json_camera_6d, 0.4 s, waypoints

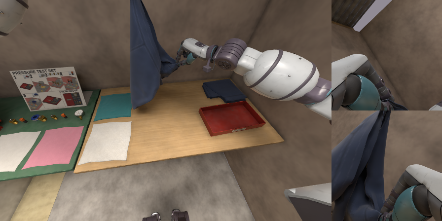R 69 -261 595, -43 14 89, -51 -85 -11, 0, tips 20 45 153, 25 62 154, 9 55 79. L -108 -408 356, 66 25 71, -66 65 38, 0, tips 19 -45 154, 29 -62 155, 6 -61 155. Base. Camera 695, 0 -64 -77
{"right": {"position": [0.069, -0.261, 0.595], "rotation": [-0.746, 0.506, -0.434, -0.512, -0.851, -0.113], "gripper": 0.000, "thumb": [0.020, 0.045, 0.153], "index": [0.025, 0.062, 0.154], "middle": [0.009, 0.055, 0.079]}, "left": {"position": [-0.108, -0.408, 0.356], "rotation": [0.369, 0.718, -0.590, -0.656, 0.651, 0.383], "gripper": 0.000, "thumb": [0.019, -0.045, 0.154], "index": [0.029, -0.062, 0.155], "middle": [0.006, -0.061, 0.155]}, "base": [0.000, 0.000, 0.000]}

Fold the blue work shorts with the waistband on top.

{"right": {"position": [0.062, -0.259, 0.603], "rotation": [-0.746, 0.506, -0.432, -0.504, -0.854, -0.129], "gripper": 0.000, "thumb": [0.025, 0.075, 0.141], "index": [0.030, 0.035, 0.141], "middle": [0.009, 0.055, 0.079]}, "left": {"position": [-0.102, -0.412, 0.352], "rotation": [0.372, 0.719, -0.587, -0.653, 0.652, 0.385], "gripper": 0.000, "thumb": [0.025, -0.078, 0.139], "index": [0.029, -0.040, 0.144], "middle": [0.007, -0.051, 0.149]}, "base": [0.000, 0.000, 0.000]}
